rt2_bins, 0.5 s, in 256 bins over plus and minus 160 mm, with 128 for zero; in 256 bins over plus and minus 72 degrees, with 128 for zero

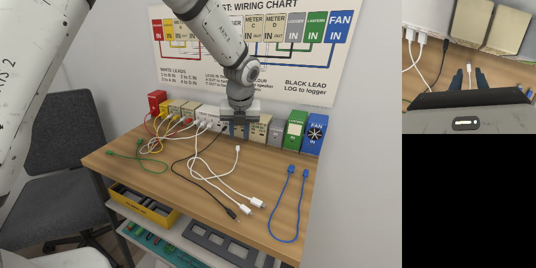R 429 -482 63, 24 -10 -97, -38 -93 0, 30. Base. Camera -108 -260 398, 85 -16 -50, -21 -98 -5

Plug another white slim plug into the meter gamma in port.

0 128 129 115 128 128 128 186 128 128 128
